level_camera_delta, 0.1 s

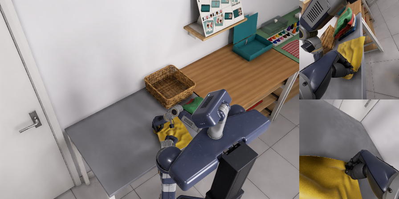R 51 1572 1185, -3 100 0, -100 -3 6, 0, tips 15 40 124, 23 50 126, 4 48 125, -13 47 121, -28 49 109. L 137 1543 1025, -10 99 14, -43 8 -90, 0, tips 15 -40 126, 20 -53 126, 3 -50 127, -12 -47 122, -28 -49 109. Base. Camera 2389, 0 73 69, 100 0 0

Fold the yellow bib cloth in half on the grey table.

R497486502500500500500t503519493i497488495m501495498r500500500l500500500 L497493503499500500500t503475491i499514495m501508496r500500500l500499500 B500500500
